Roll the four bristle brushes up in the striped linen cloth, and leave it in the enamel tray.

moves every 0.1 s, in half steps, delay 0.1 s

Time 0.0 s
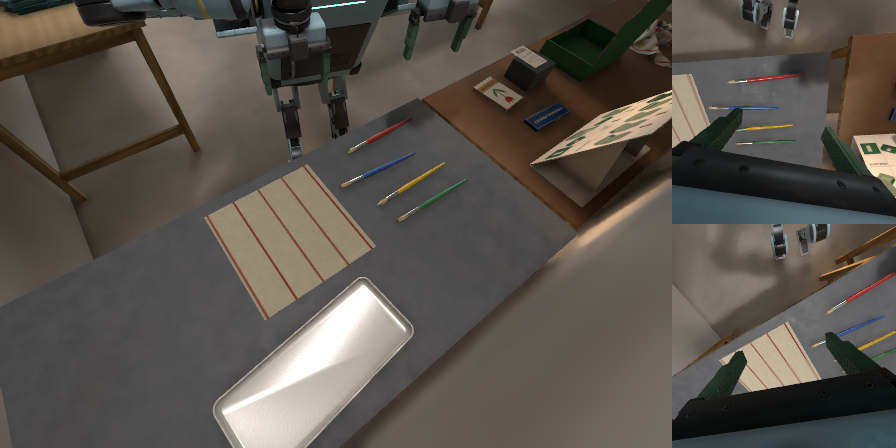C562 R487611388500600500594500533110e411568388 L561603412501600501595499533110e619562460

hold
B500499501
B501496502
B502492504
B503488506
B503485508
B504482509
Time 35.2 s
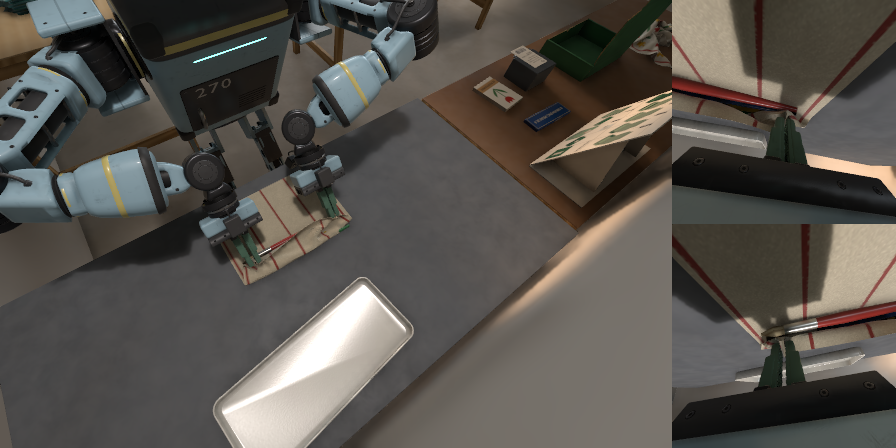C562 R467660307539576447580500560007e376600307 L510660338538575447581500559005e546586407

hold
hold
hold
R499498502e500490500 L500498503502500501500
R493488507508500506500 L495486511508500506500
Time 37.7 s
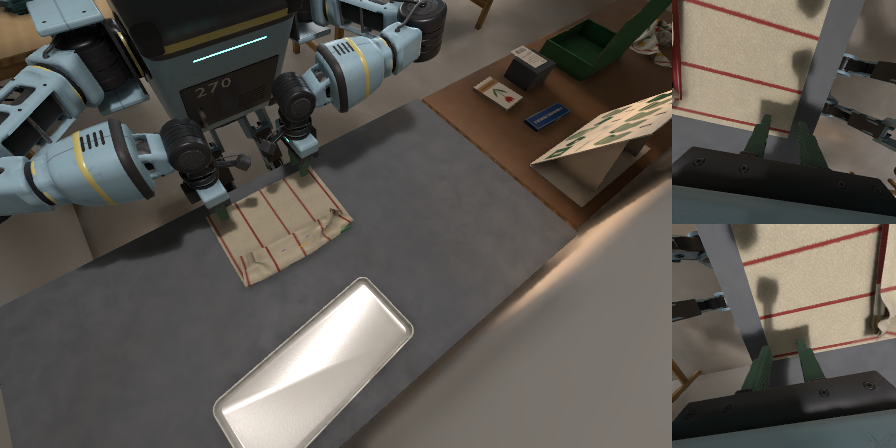C562 R443658338499600500559501420035e372597308 L487659372500600500441500581035e551590412

hold
R499516502 L503516492
R500532503 L507532487
R500534503498500499500 L504534491
R500526500 L502524497
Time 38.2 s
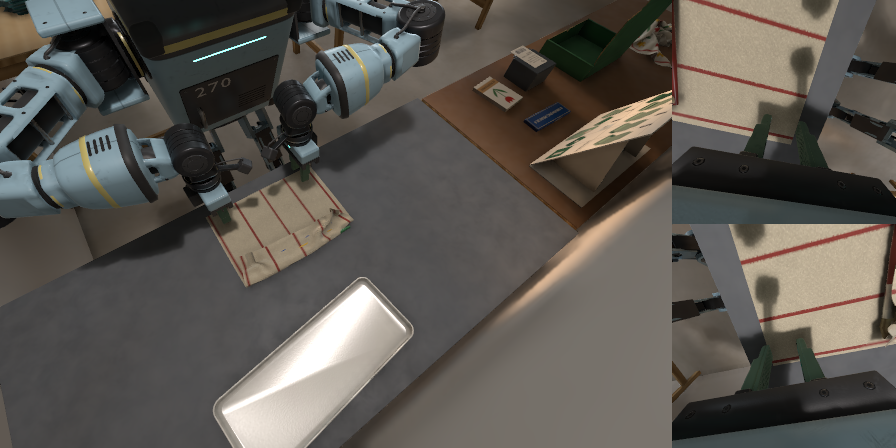C562 R443663339499600500559500420035e372600308 L487664370500600500441500581035e551593411

R499514502 L500512500
L500504500
R500500500
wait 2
R500502500 L500502500
R500506500 L500506500
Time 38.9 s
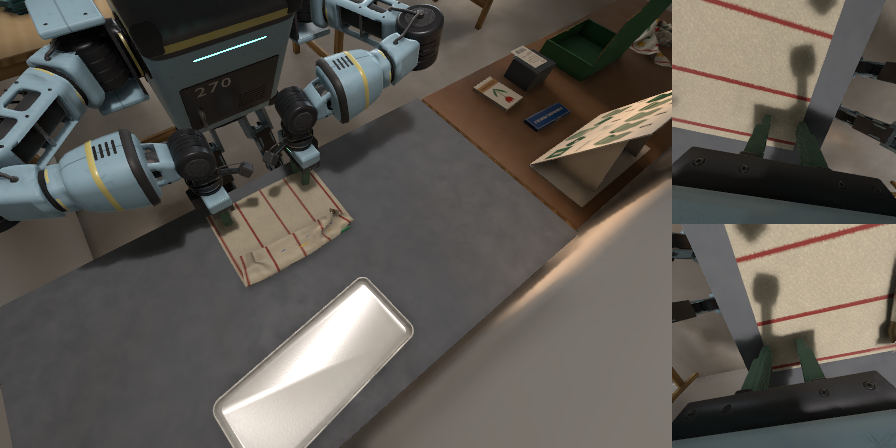C562 R443665339500600500559500420035e372601308 L488665370500600500441500581035e551595411

R500508500 L500508500
R500506500 L500506500
R500508500 L500508500
R500508500500500500497 L500508500500498500497
R500506500
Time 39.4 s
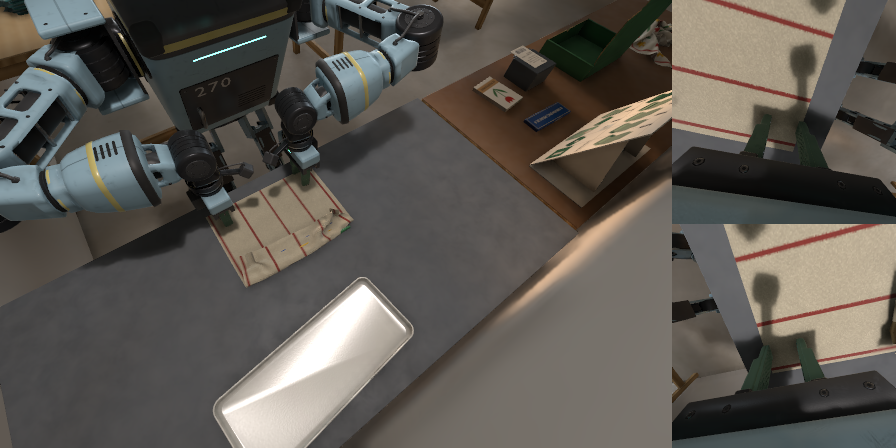C562 R443666339500600500559500420032e372602308 L487666370500600500441500581032e551595411

R501506498500500500497 L500506500500500500497
hold
R500504497500500500497 L501506498500500500497
hold
R501506498500500500497 L501506498500500500497
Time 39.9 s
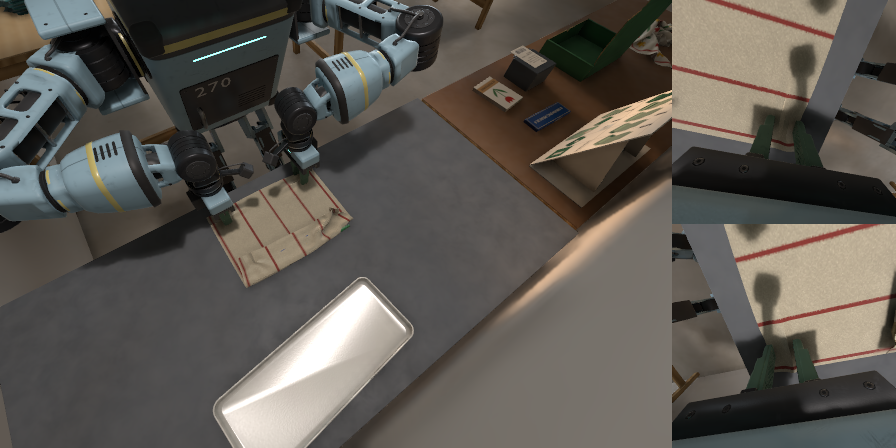C562 R443666339500600500560500420026e372602308 L487666370500600500441500581027e551595411

hold
R500506500498500499497 L500506500500500500497
hold
R498506499500500500497 L500506500500500500497
hold
